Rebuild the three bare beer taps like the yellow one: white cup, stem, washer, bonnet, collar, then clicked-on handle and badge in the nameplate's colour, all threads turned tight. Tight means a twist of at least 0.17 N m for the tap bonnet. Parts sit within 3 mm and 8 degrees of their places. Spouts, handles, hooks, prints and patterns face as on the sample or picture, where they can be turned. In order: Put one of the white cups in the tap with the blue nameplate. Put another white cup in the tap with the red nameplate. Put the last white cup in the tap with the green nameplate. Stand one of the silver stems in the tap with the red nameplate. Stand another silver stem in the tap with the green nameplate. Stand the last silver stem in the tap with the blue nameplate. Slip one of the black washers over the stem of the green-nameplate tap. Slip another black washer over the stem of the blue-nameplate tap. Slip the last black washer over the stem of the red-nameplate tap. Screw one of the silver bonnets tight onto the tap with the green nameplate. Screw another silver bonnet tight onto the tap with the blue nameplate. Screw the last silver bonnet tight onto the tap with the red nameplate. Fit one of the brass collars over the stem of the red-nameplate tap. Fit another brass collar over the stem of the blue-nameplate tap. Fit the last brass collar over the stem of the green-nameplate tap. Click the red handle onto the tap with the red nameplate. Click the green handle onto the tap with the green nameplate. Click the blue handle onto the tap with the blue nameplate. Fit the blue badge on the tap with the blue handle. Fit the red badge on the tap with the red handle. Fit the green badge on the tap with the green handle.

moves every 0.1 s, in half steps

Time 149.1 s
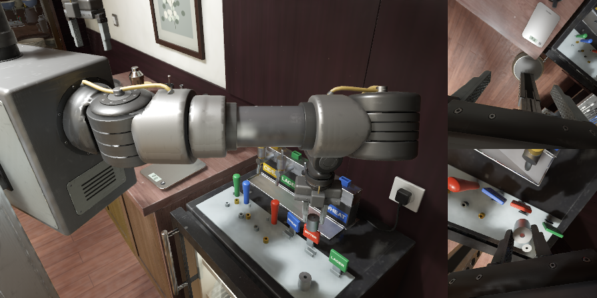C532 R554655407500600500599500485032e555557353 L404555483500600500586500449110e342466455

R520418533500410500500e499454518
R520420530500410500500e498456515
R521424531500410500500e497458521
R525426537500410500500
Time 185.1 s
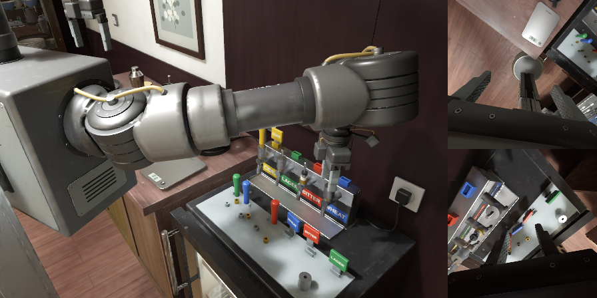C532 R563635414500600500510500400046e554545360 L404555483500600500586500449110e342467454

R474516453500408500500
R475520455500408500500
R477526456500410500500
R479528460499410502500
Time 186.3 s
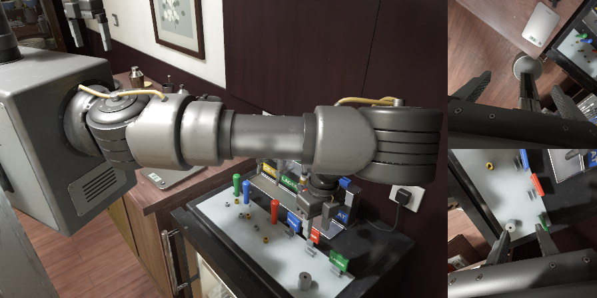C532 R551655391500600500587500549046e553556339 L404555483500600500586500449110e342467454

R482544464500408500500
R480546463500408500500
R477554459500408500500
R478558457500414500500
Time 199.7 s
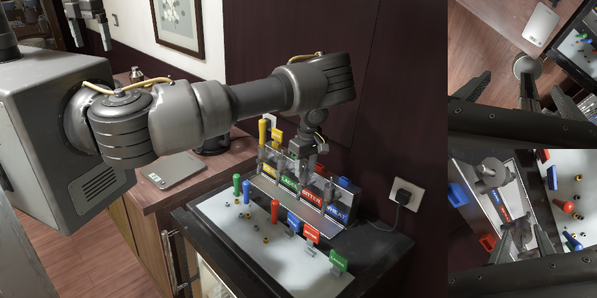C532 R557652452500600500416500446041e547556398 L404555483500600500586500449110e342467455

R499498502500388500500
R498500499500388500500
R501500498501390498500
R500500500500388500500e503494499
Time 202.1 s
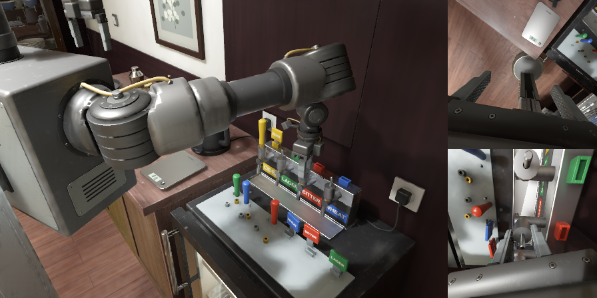C532 R557652452500600500561500579032e546553399 L404555483500600500586500449110e342467454

hold
R500500500500508500500
R500500500500544500500
R500500500500584500500
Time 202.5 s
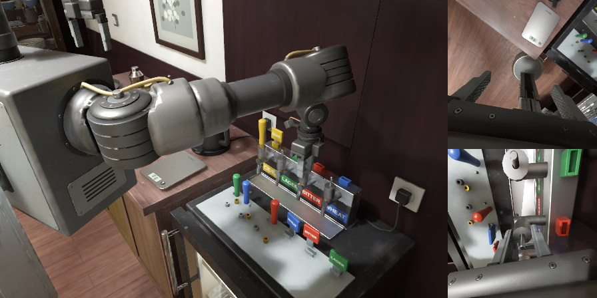C532 R557652452500600500576500565032e546553399 L404555483500600500586500449110e342467454

R500500500500606500500
R500500500500612500500
R500500500500612500500
R502500501500610500500
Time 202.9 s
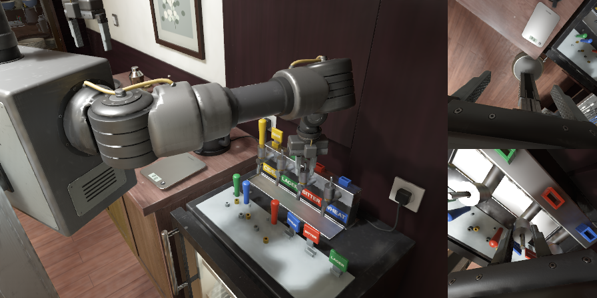C532 R557652452500600500600500491032e547558397 L404555483500600500586500449110e342467454

R502500501500612500500
R502500501500608500500e502508501
R502500501500582500500
R502500501500554500500e498496499
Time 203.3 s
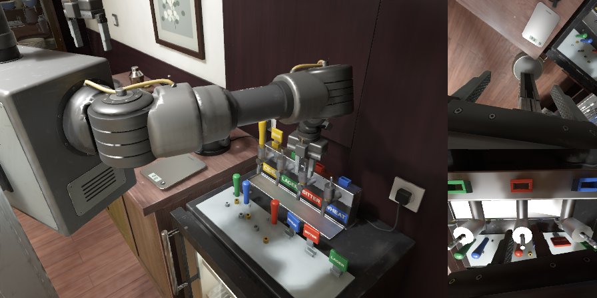C532 R557652452500600500572500431032e548560396 L404555483500600500586500449110e342467455

R502500501500540500500
R502500501500538500500
R502500501500536500500
R502500501500540500500e499496502
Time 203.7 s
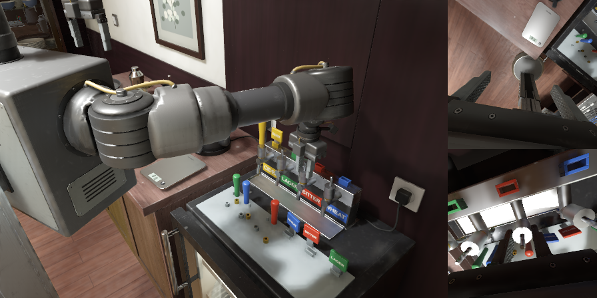C532 R557652452500600500551500414032e548561396 L404555483500600500586500449110e342467454

R503500499500566500500
R503500499500594500500e501494503
R503500499500608500500
R503500499500612500500e499492502
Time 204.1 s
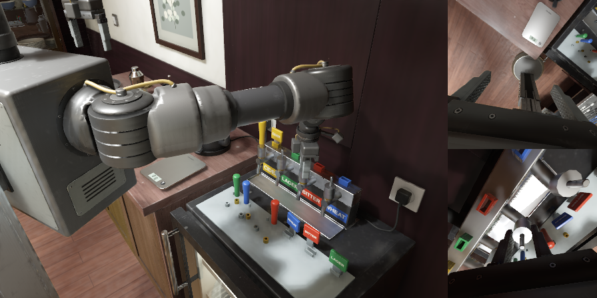C532 R557652452500600500486500401032e548561396 L404555483500600500586500449110e342467454

R503500499500612500500
R503498499500610500500e498496499
R503498499500612500500e500500500
R503498499500612500500e498496499
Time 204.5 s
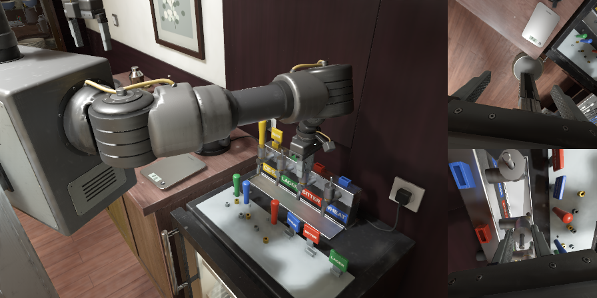C532 R557652452500600500419500441032e547560396 L404555483500600500586500449110e342467454

R501498498502612501500e504498498
R501498498502612501500e503496499
R501498498500612500500e500498500 Le500500500
R501498498499612502500e497496501
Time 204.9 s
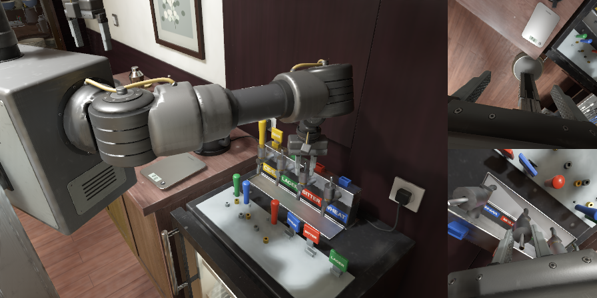C532 R557652452500600500402500517032e547560396 L404555483500600500586500449110e342466455

R501498498502612501500e504500498
R501498498502612501500
R501498498501610503500
R501498498501604503500
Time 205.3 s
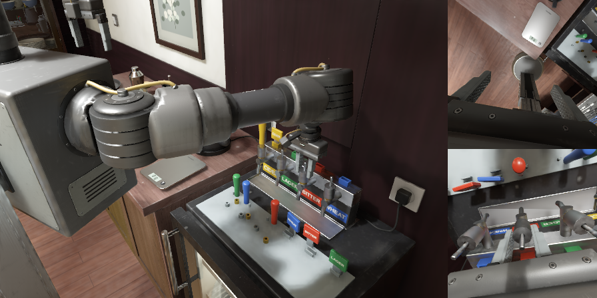C532 R557652452500600500444500583032e548562396 L404555483500600500586500449110e342467454

R501498498502566501500
R501498498502528501500
hold
hold
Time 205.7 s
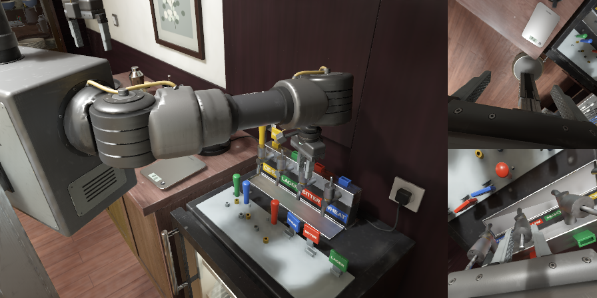C532 R557652452500600500463500593032e548564396 L404555483500600500586500449110e342467454

R500498500500498500510
R500498500500498500509
hold
hold
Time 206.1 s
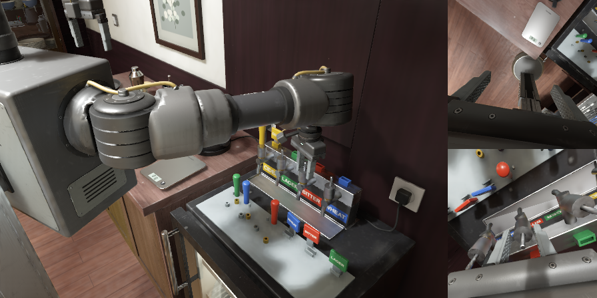C532 R557652451500600500462500593041e548563396 L404555483500600500586500449110e342467454

R498500499500492500500
R500500500500456500500e499484502
R500500500500416500500
R499498502500394500500
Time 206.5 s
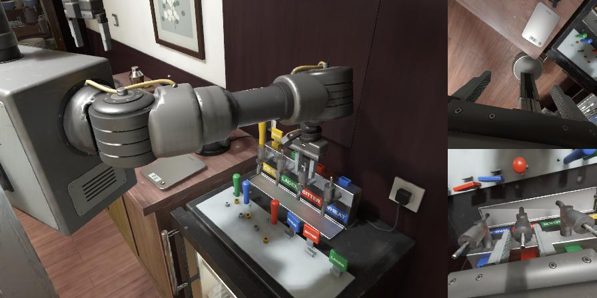C532 R557652452500600500429500570041e547561396 L404555483500600500586500449110e342467455

R498500499500392500500
R500500500502392501500
R500500500502392501500e498476503
R500500500500392500500
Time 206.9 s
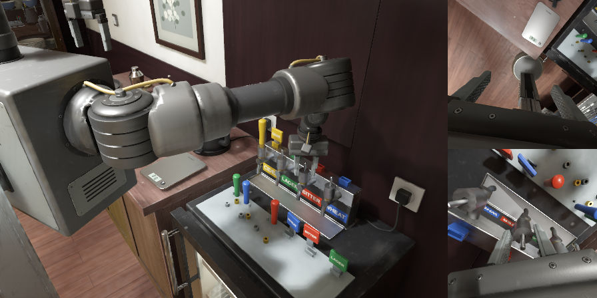C532 R557652452499600500400499500041e547558397 L404555483500600500586500449110e342467455

R500498500501392498500
R500498500501392498500
R498500499500392500500
R497500501500392500500
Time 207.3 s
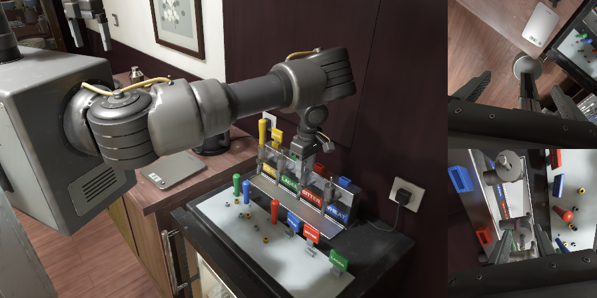C532 R557652452500600500429500429041e547554398 L404555483500600500586500449110e342467454

R500500500500392500500
R501500498500390500500e499498502
R500498500501390498500
R500500500501392498500e501500498
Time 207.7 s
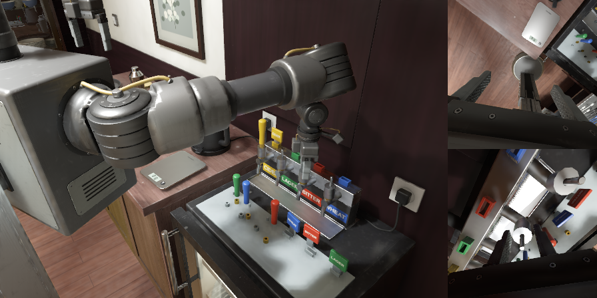C532 R557652452500600500501500400041e546552399 L404555483500600500586500449110e342467455

R500500500500392500500
R500500500500392500500e501506498
R500498500500392500500
R501500498500392500500e501504498
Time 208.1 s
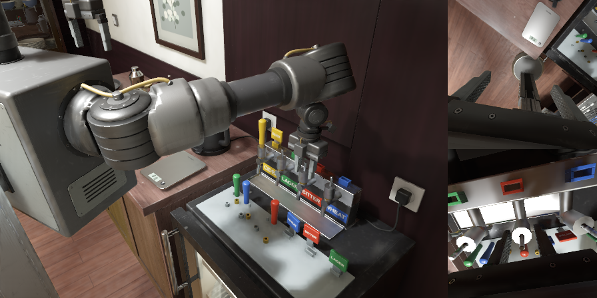C532 R557652451500600500571500429041e546552399 L404555483500600500586500449110e342467454

R502498501502390501500
R500500500500392500500e505502496
R500500500501390498500e502504497
R498500499501392498500
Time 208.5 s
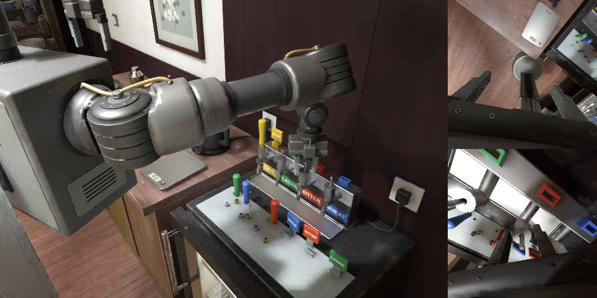C532 R557652452500600500600500500041e546553399 L404555483500600500586500449110e342467455

R498500499500398500500e499494502
R500498500500434500500
R500500500500474500500
hold
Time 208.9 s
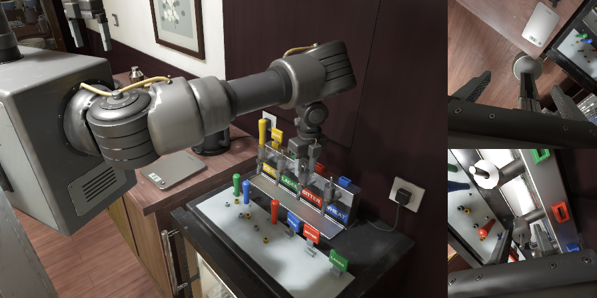C532 R557652452500600500592500538041e546552399 L404555483500600500586500449110e342467455

hold
R500500500500500500487
hold
R498500499500502500500
hold
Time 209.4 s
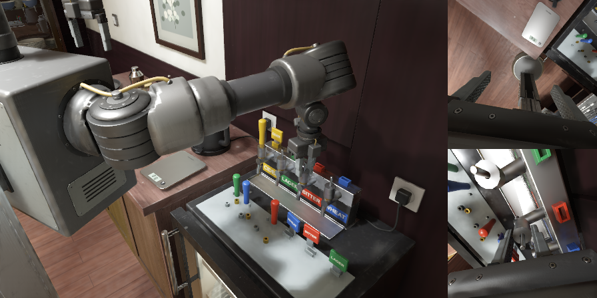C532 R557652452500600500592500538032e546552399 L404555483500600500586500449110e342467454

hold
R501500498500508500500
R501500498500544500500
R501500498500582500500
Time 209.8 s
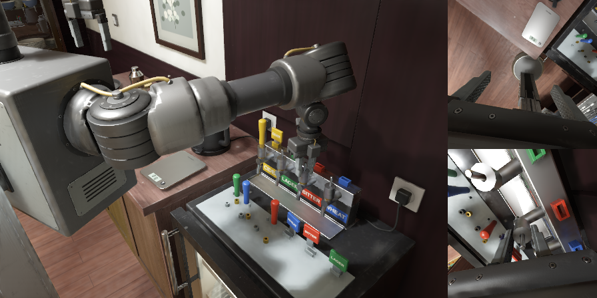C532 R557652452500600500597500526032e546552398 L404555483500600500586500449110e342467454

R500500500500602500500
R500500500500608500500
R500500500500610500500
R500500500499608502500
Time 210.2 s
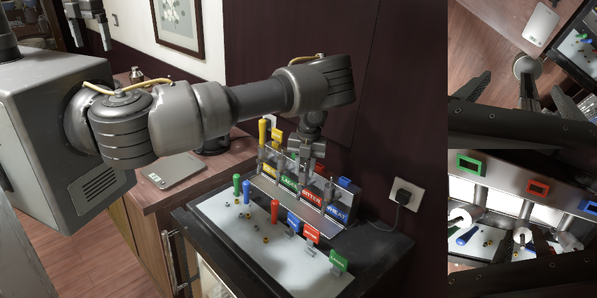C532 R557652452500600500588500452032e547557397 L404555483500600500586500449110e342467454

R500500500499608502500
R501500498500610500500
R501498498500608500500e501500498
R501498498500608500500
